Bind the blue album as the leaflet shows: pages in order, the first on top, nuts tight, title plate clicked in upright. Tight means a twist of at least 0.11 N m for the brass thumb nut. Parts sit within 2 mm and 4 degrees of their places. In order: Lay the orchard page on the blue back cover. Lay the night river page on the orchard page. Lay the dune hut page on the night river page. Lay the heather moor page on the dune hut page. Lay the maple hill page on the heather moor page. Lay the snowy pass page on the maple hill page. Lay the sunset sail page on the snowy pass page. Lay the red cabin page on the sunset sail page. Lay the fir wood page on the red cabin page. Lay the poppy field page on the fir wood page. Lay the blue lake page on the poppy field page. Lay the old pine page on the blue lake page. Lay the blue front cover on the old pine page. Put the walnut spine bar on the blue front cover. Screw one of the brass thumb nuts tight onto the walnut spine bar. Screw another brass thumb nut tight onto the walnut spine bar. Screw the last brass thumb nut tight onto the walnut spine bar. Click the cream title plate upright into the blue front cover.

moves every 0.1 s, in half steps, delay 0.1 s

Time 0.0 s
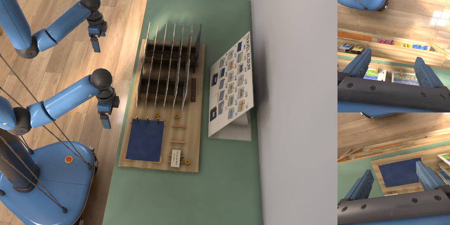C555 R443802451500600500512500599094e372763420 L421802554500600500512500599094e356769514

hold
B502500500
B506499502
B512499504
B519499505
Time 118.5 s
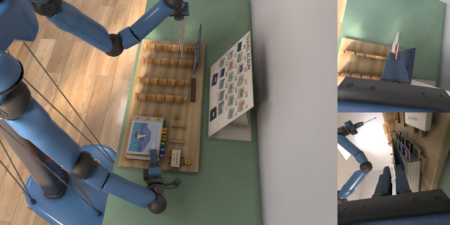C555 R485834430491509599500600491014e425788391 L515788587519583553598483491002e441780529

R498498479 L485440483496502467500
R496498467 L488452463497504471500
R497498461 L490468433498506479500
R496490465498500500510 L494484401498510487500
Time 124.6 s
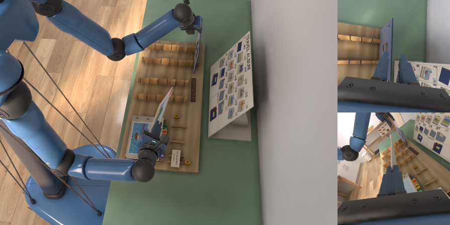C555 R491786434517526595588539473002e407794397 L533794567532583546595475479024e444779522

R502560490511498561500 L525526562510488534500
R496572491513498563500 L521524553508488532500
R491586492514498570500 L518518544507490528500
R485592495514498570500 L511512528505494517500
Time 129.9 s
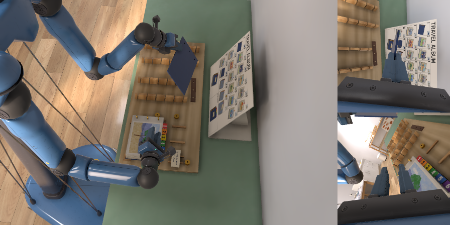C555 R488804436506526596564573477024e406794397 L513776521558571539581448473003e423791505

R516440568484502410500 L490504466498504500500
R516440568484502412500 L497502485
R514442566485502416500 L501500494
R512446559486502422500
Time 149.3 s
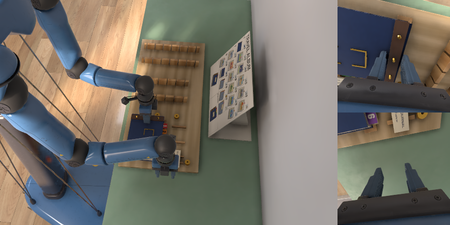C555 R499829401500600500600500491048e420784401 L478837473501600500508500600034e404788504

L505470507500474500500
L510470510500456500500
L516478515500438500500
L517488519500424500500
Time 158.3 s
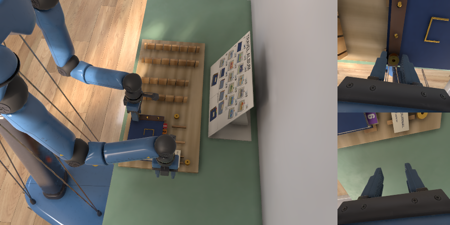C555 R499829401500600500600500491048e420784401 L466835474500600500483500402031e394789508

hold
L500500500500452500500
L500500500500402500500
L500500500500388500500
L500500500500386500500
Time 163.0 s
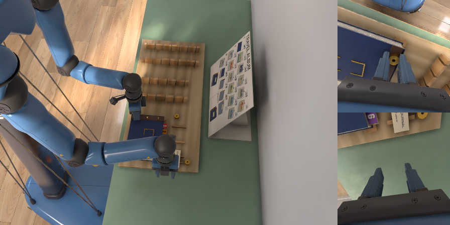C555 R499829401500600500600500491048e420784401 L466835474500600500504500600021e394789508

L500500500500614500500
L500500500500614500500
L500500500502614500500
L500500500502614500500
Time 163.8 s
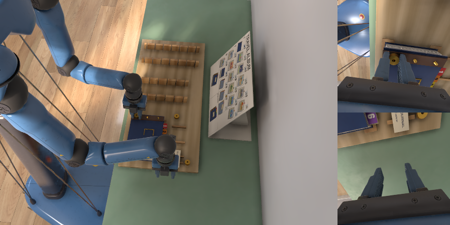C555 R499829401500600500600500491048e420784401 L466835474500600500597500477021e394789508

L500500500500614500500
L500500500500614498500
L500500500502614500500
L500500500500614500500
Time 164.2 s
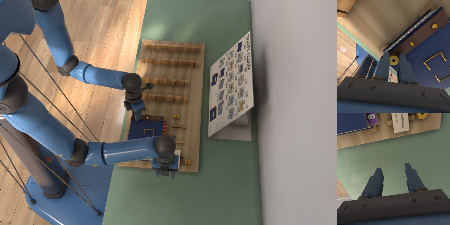C555 R499829401500600500600500491048e420784401 L466835474500600500544500410021e394789508

L500500500500606500510
L500500500500566500500
L500500500500524500500
hold
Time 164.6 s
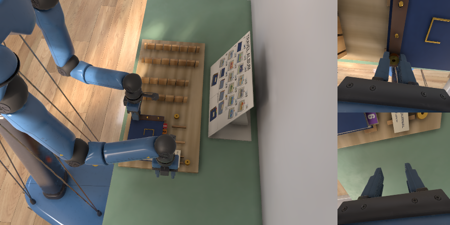C555 R499829401500600500600500491048e420784401 L466835474500600500483500401021e394789508

hold
hold
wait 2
L500498500500452500500
L500498500500402500500
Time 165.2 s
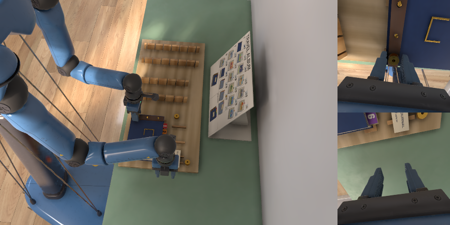C555 R499829401500600500600500491048e420784401 L466835474500600500488500401031e394789508

L500500500500388500500
L500500500500386500500
L500500500500386498500
L500498500500386498500
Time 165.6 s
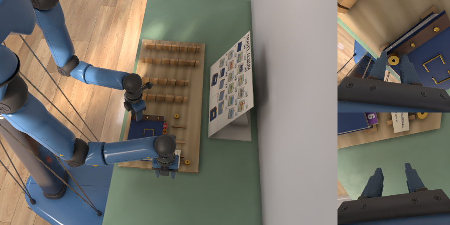C555 R499829401500600500600500491048e420784401 L466835474500600500568500426031e394789508

L498498500498386500500
L498500500498386500500
L500500502500386500500
L500500502500386500500
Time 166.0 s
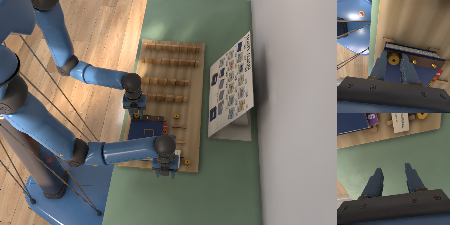C555 R499829401500600500600500491048e420784401 L465835474501600500600499505031e394789508

L500500500500386500500
L500500500500386500500
L500498500498386500500
L500498500498386500500
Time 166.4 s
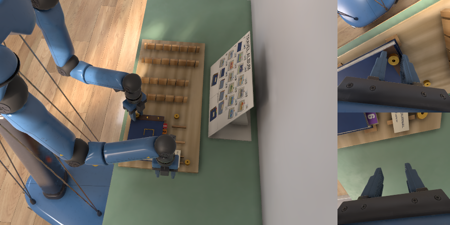C555 R499829401500600500600500491048e420784401 L466835474501600501559499580031e394789508

L500500500500386500500
L500500500500386500500
L500500500498386500500
L500500500498386500500
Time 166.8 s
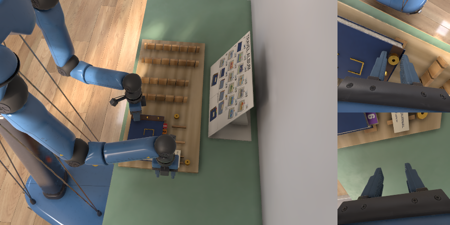C555 R499829401500600500600500491048e420784401 L466835474500600501476500597031e394789508

L498498500500386500500
L498498500500386500500
L500500500498386500500
L500500500498386500500
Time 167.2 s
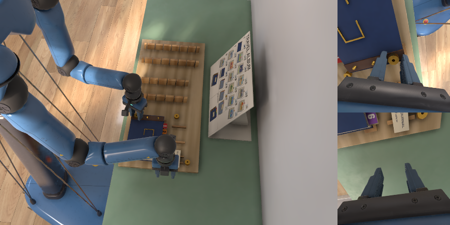C555 R499829401500600500600500491048e420784401 L466835474500600500410500543031e394789508

L500500500500386500500
L500498500500386500500
L500498500500386500500
L500500500500394500468
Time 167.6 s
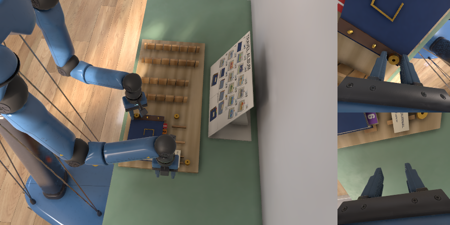C555 R499829401500600500600500491048e420784401 L466835474500600500405500468031e394789508

L500500500500434500500
L500500500500476500500
hold
hold
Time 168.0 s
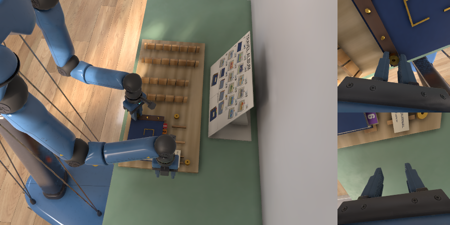C555 R499829401500600500600500491048e420784401 L466835474500600500434500425022e394789508

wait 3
L500500500500548500500
L500500500500598500500
L500500500500614500500
L500500500500614500500
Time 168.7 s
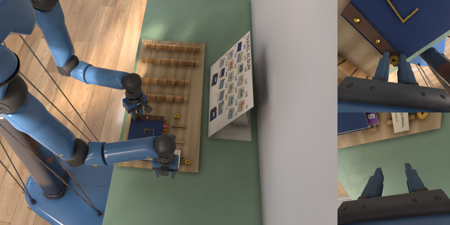C555 R499829401500600500600500491048e420784401 L466835474500600500411500454022e394789508

L500500500500614500500
L500500500500614500500
L500500500500614500500
L500500500500614500500
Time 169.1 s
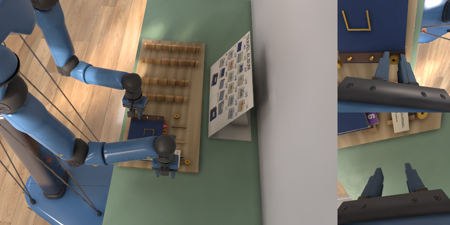C555 R499829401500600500600500491048e420784401 L466835474500600500408500539022e394789508

L500500500500614500500
L500500500500614500500
L500500500500614500500
L500500500500614500500
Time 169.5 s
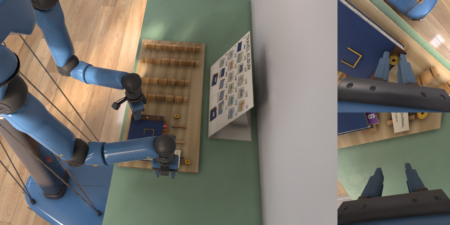C555 R499829401500600500600500491048e420784401 L466835474500600500472500596022e394789508

L500500502502614500500
L500500502502614500500
L500500502500612500500
L500500502500614500500
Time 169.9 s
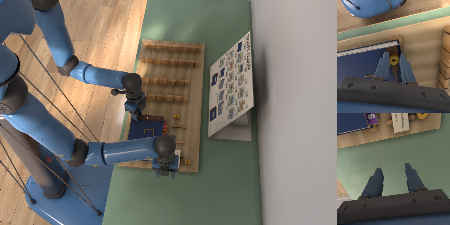C555 R499829401500600500600500491048e420784401 L466835474500600500556500583022e394789508

L500500502502614498500
L500500502502614498500
L500500502500614500500
L500500502500614500500
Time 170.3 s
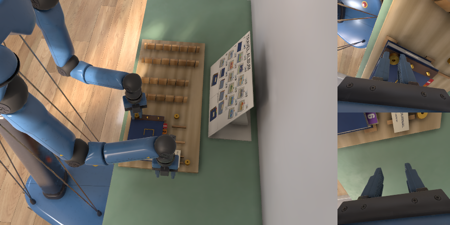C555 R499829401500600500600500491048e420784401 L466835474500600500600500510022e394789508

L500500502502614500500
L500500502502614500500
L500500502500614500500
L500500502500614500500
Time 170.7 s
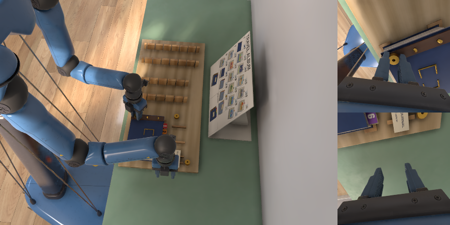C555 R499829401500600500600500491048e420784401 L466835474500600500571500429022e394789508

L500500500500614498500
L500500500500606500510
L500500500500566500500
L500500502500524500500
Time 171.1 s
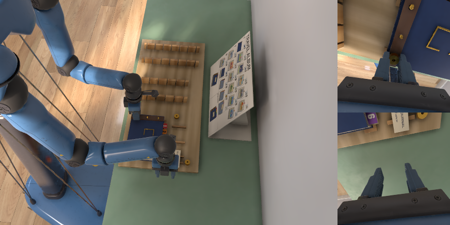C555 R499829401500600500600500491048e420784401 L466835474500600500493500400022e394789508

hold
hold
hold
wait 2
L500500498500450500500
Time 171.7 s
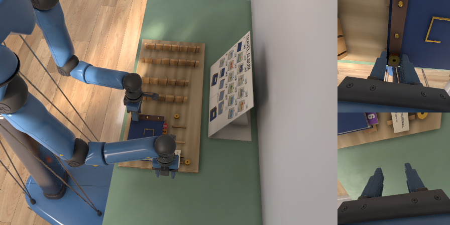C555 R499829401500600500600500491048e420784401 L466835474500600500482500402032e394789508

L500500498500402500500
L500498500500388500500
L500498502500386500500
L498500500500386500500
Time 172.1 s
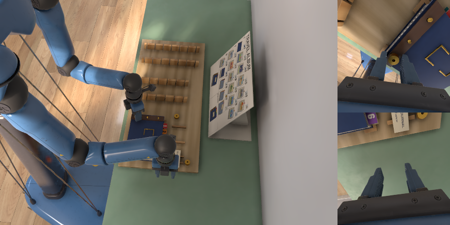C555 R499829401500600500600500491048e420784401 L466835474500600500550500413032e394789508

L498500500500386500500
L500500500500386500500
L500500500500386500500
L500500500500386500500
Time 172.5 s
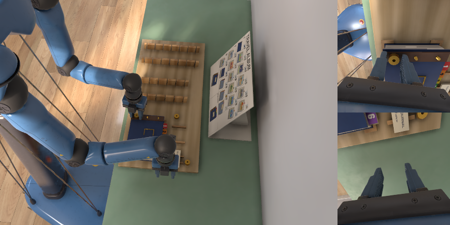C555 R499829401500600500600500491048e420784401 L466835474500600500599500484032e394789508

L500500500500386500500
L500500500500386500500
L500498500500386500500
L500498500500386500500
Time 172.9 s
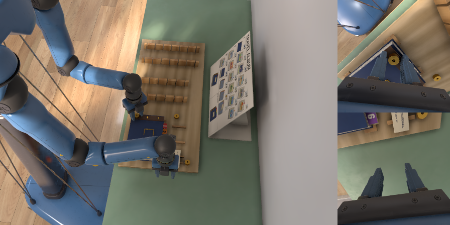C555 R499829401500600500600500491048e420784401 L466835474500600500582500557032e394789508

L500500500500386500500
L498500500500386500500
L498500500498386500500
L500500500498386500500
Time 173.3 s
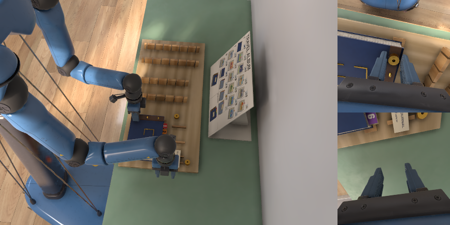C555 R499829401500600500600500491048e420784401 L465835474500600500497500600032e394789508

L500498500500386500500
L500498500500386500500
L500500500500386500500
L500500500500386500500
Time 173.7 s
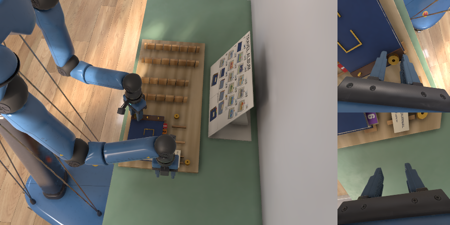C555 R499829401500600500600500491048e420784401 L466835474500600500428500569032e394789508

L500500500500386500500
L500500500500386498500
L500500500500384498500
L500498500498386500500
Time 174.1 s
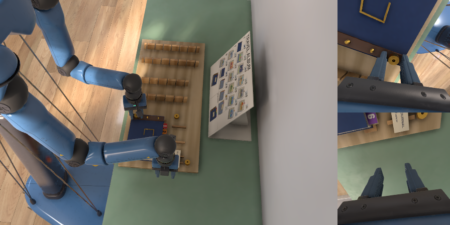C555 R499829401500600500600500491048e420784401 L466835474500600501403500477032e394789508

L500498500498394500468
L498500500500434500500
L498500500500476500500
hold
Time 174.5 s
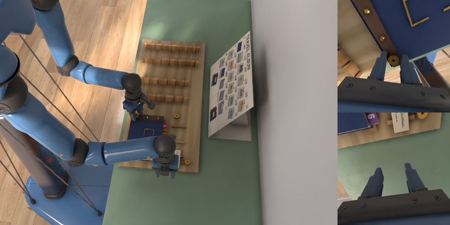C555 R499829401500600500600500491048e420784401 L465835474500600500434500424025e394789508

hold
hold
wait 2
L500500500500550500500
L500500500500598500500
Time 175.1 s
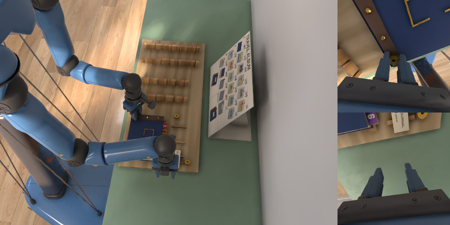C555 R499829401500600500600500491048e420784401 L466835474500600500431500428020e394789508

L500500500500612500500
L500500500502614500500
L500500500502616500500
L500500500500614500500
